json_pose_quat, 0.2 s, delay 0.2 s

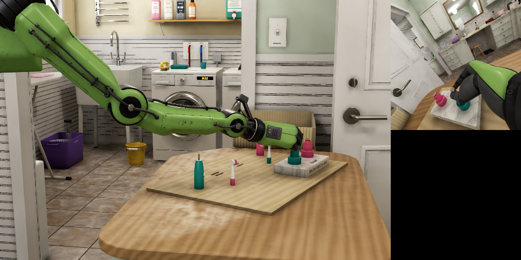R 795 -134 964, 69 57 -44, 65 -76 3, 1, tips 15 36 124, 16 60 126, 7 44 66, -10 42 59. Base. Camera 21 -1477 1292, 33 92 -19, 94 -34 -1
{"arm": {"position": [0.795, -0.134, 0.964], "rotation": [0.171, -0.793, -0.300, -0.502], "gripper": 0.001, "thumb": [0.015, 0.036, 0.124], "index": [0.016, 0.060, 0.126], "middle": [0.007, 0.044, 0.066], "ring": [-0.010, 0.042, 0.059]}, "base": [0.000, 0.000, 0.000]}

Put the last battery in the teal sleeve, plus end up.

{"arm": {"position": [0.795, -0.134, 0.955], "gripper": 0.000, "thumb": [0.016, 0.043, 0.122], "index": [0.017, 0.052, 0.124], "middle": [0.007, 0.044, 0.065]}}
